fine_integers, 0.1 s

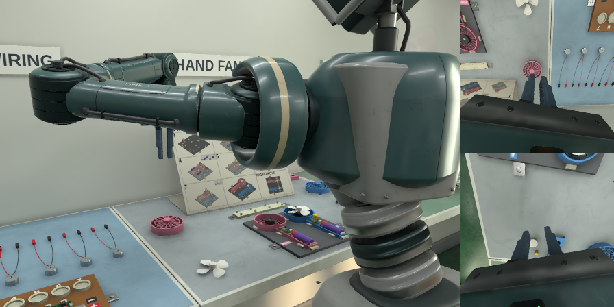R 406 -247 76, 0 0 -100, 81 59 0, 30. L 380 328 232, 1 0 -100, 0 100 0, 12. Base. Camera -486 440 417, 93 -30 -21, -31 -95 1
40635,-24710,7579,-14266,-27968,-34,3000,37992,32767,23229,25,31347,-1,1158,0,0,0

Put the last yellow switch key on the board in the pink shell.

42543,-29814,7279,-17227,-26250,-37,3000,37998,32772,23222,26,31346,2,1158,-2,0,0
